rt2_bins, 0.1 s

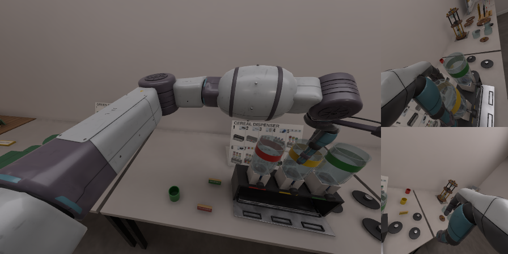R 523 -545 484, 21 -14 -97, 80 -55 25, 30, tips 22 23 153, 22 93 155, 9 54 93. L 670 -231 354, 0 1 -100, -84 54 0, 109, tips 21 8 153, 30 -122 155, 6 -122 155. Base. Camera 196 35 684, 76 33 -56, 39 -92 0

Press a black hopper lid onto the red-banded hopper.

0 128 128 128 128 128 128 182 128 124 129 128 132 129 128 128 134 128 128 128 128 128 128 20 128 128 128 128 128 128 128 128 128 128 128 128
